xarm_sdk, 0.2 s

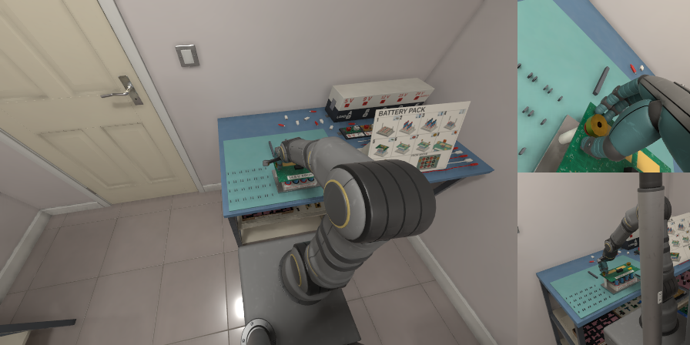R 451 -16 106, 0 0 -100, 99 -12 0, 31, tips 13 18 104, 18 62 105, 4 62 106. Base. Camera 13 145 651, 60 -11 -79, -18 -98 0
arm.set_servo_cartesian([450.7, -15.7, 106.1, 180.0, 0.1, 83.3])
arm.set_gripper_position(328)
arm.move_thumb(12.8, 17.9, 104.2)
arm.move_index(18.0, 61.5, 105.4)
arm.move_middle(3.7, 61.6, 105.6)
base.move(0.0, 0.0, 0.0)

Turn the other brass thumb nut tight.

arm.set_servo_cartesian([450.7, -15.9, 106.3, 180.0, 0.2, 94.8])
arm.set_gripper_position(326)
arm.move_thumb(12.6, 18.0, 104.2)
arm.move_index(17.7, 62.2, 105.3)
arm.move_middle(3.7, 61.7, 105.6)
base.move(0.1, 0.0, 0.0)
